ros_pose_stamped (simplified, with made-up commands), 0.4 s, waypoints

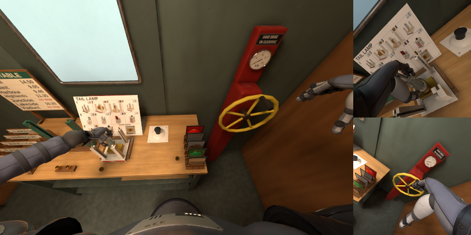R 330 -400 532, 0 0 -100, 100 0 0, 96, tips 15 -12 123, 21 106 124, 4 106 125, -13 107 122, -28 104 102. L 492 385 152, 0 0 -100, -100 2 0, 42, tips 15 -18 124, 24 -75 125, 6 -75 125, -10 -40 63, -22 -39 57. Base. Camera 127 -4 768, 65 -3 -76, -5 -100 0
right_pose: {position: {x: 0.3302, y: -0.4001, z: 0.5323}, orientation: {x: -0.707, y: -0.707, z: 0.000, w: 0.000}}
right_gripper: {position: 0.0960}
right_thumb: {thumb_x: 0.0150, thumb_y: -0.0121, thumb_z: 0.1230}
right_index: {index_x: 0.0211, index_y: 0.1057, index_z: 0.1242}
right_middle: {middle_x: 0.0040, middle_y: 0.1064, middle_z: 0.1253}
right_ring: {ring_x: -0.0125, ring_y: 0.1066, ring_z: 0.1217}
right_little: {little_x: -0.0281, little_y: 0.1044, little_z: 0.1022}
left_pose: {position: {x: 0.4923, y: 0.3848, z: 0.1518}, orientation: {x: 0.701, y: -0.713, z: 0.001, w: 0.000}}
left_gripper: {position: 0.0422}
left_thumb: {thumb_x: 0.0150, thumb_y: -0.0180, thumb_z: 0.1244}
left_index: {index_x: 0.0241, index_y: -0.0748, index_z: 0.1252}
left_middle: {middle_x: 0.0060, middle_y: -0.0755, middle_z: 0.1249}
left_ring: {ring_x: -0.0098, ring_y: -0.0404, ring_z: 0.0633}
left_little: {little_x: -0.0216, little_y: -0.0389, little_z: 0.0574}
base: {forward: 0.0000, left: 0.0000, turn_left: 0.000}

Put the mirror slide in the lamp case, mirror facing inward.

right_pose: {position: {x: 0.3302, y: -0.4002, z: 0.5322}, orientation: {x: -0.707, y: -0.707, z: 0.000, w: 0.000}}
right_thumb: {thumb_x: 0.0149, thumb_y: -0.0120, thumb_z: 0.1231}
right_index: {index_x: 0.0211, index_y: 0.1056, index_z: 0.1243}
left_pose: {position: {x: 0.4899, y: 0.3568, z: 0.2006}, orientation: {x: 0.701, y: -0.713, z: 0.005, w: -0.003}}
left_gripper: {position: 0.0254}
left_thumb: {thumb_x: 0.0151, thumb_y: -0.0278, thumb_z: 0.1245}
left_index: {index_x: 0.0241, index_y: -0.0648, index_z: 0.1253}
left_middle: {middle_x: 0.0060, middle_y: -0.0655, middle_z: 0.1251}
left_ring: {ring_x: -0.0098, ring_y: -0.0404, ring_z: 0.0666}
left_little: {little_x: -0.0212, little_y: -0.0390, little_z: 0.0604}
